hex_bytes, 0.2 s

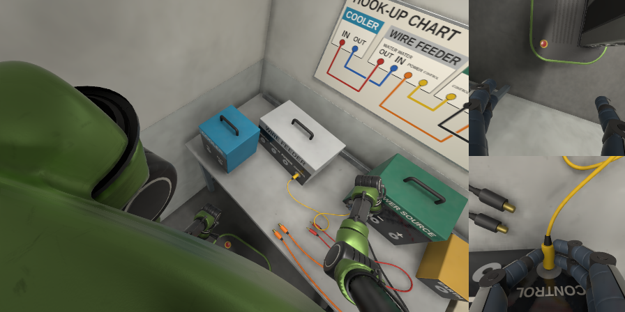R 567 902 213, 6 100 5, -70 0 72, 10, tips 0 -11 144, 12 16 146, -12 15 147. L -141 1086 127, 1 100 1, -54 1 -84, 126, tips 0 75 145, 12 -74 147, -12 -74 147. Base. Head 32 61. Camera 1829, 0 87 48, 100 0 0

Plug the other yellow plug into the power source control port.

7C57F5801800800800FFF8008008008008008008008008007FE805800800800800000800800800800800800800800800800800800800800
